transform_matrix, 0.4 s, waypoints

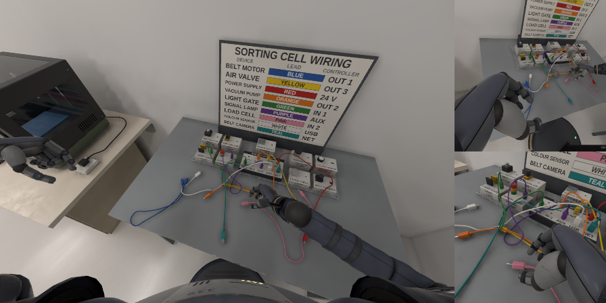R 395 -99 859, 3 50 -87, 100 -5 0, 17, tips 15 24 125, 15 69 125, 7 43 74, -10 40 66, -22 39 60. L 341 411 1156, -41 -64 -65, -91 35 22, 17, tips 15 -25 124, 15 -70 126, 6 -43 74, -10 -40 66, -21 -39 60. Base. Head 0 50. Camera 127 0 1496, 64 0 -77, 0 -100 0
right matrix: 0.038 0.999 0.027 0.395 0.866 -0.046 0.498 -0.099 0.499 0.005 -0.867 0.859; gripper: 0.017; thumb: 0.015 0.024 0.125; index: 0.015 0.069 0.125; middle: 0.007 0.043 0.074; ring: -0.010 0.040 0.066; little: -0.022 0.039 0.060
left matrix: -0.089 -0.908 -0.409 0.341 -0.686 0.354 -0.636 0.411 0.722 0.224 -0.654 1.156; gripper: 0.017; thumb: 0.015 -0.025 0.124; index: 0.015 -0.070 0.126; middle: 0.006 -0.043 0.074; ring: -0.010 -0.040 0.066; little: -0.021 -0.039 0.060
base: 0.000 0.000 0.000
head: 0.000 0.881

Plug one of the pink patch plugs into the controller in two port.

right matrix: 0.069 0.997 0.042 0.394 0.864 -0.080 0.498 -0.104 0.500 0.002 -0.866 0.868; gripper: 0.015; thumb: 0.015 0.027 0.125; index: 0.015 0.067 0.125; middle: 0.006 0.043 0.073; little: -0.021 0.039 0.059
left middle: 0.006 -0.044 0.074
